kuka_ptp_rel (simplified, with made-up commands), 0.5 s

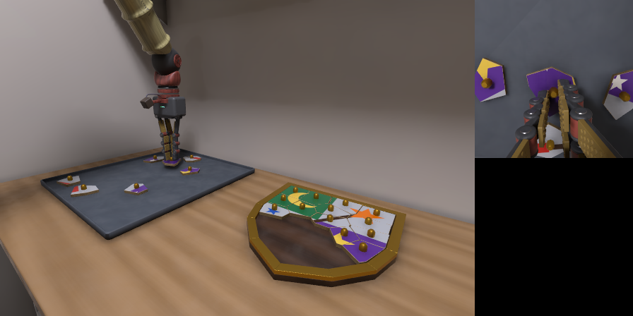R joints -2 46 28 62 0 43 9, 739 23 47, 0 0 -100, 13 99 0, 11. Torso joints 339. Base. Camera 127 -460 265, 88 37 -29, 39 -92 1

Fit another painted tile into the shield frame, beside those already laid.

PTP_REL {A1 8.12, A2 -8.57, A3 3.40, A4 8.54, A5 -0.34, A6 -3.14, A7 6.28}
GRIP(0.0)
